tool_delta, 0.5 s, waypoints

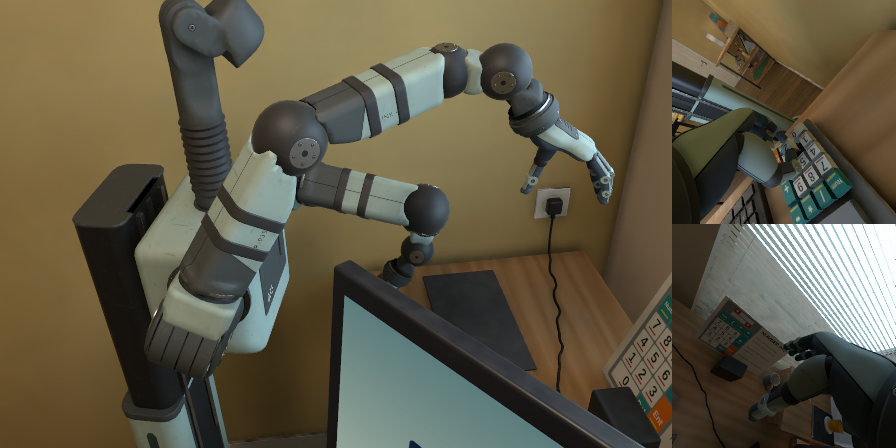R 291 501 801, 0 100 0, 99 0 -16, 81, tips 13 -10 103, 18 89 104, 3 90 105, -11 90 102. L 29 1024 1144, 1 100 0, 100 -1 9, 6, tips 15 -25 91, 15 -51 92, 5 -38 53, -8 -36 47. Base. Camera 1065, -3 56 83, 100 6 0

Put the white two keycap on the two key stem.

R500500500 L499498511500499498494t500493497i501507497m500500501r500500500 B500500500
